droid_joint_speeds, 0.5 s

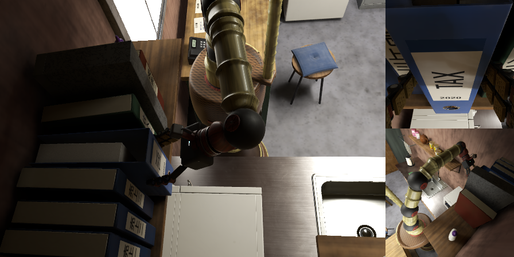R joints -30 18 5 64 -54 96 -88, 660 101 855, 33 -74 -58, -91 -41 0, 92. Torso joints 542. Camera 834 409 1586, -36 -31 -88, -42 90 -14

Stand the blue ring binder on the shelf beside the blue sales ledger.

[-0.28, 0.10, -0.03, -0.12, 0.01, 0.26, 0.13, 0.00, 0.000]
